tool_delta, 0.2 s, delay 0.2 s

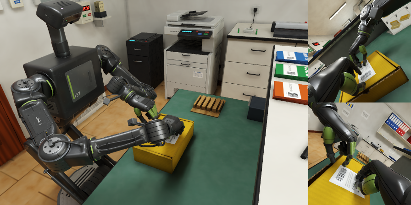R 35 566 680, 9 94 34, 43 -34 84, 5, tips 15 37 124, 21 57 125, 4 57 125, -12 58 122, -27 61 109. L -40 551 729, 33 93 -18, -81 37 46, 12, tips 15 -27 124, 16 -66 125, 6 -44 74, -10 -40 66, -21 -39 60. Base. Camera 1460, -2 52 85, 100 5 0

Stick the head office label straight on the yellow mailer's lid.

R500498504500500500509t498492502i500500500m500500500r500501500l500500500 L451512487484507524494t500497499i500502500m500500500r500500499l500500500 B500500500
